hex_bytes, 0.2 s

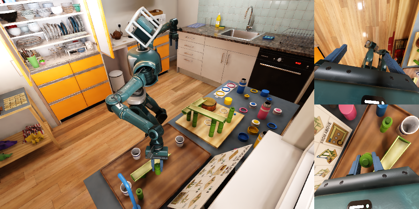R -47 769 438, -3 93 -37, -99 1 10, 31. L 130 507 1552, 1 100 0, 37 -1 -93, 110. Base. Camera 896, -4 62 79, 100 6 0

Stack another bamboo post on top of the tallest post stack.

6D86626BD836814769C81800800800800800800000800800800
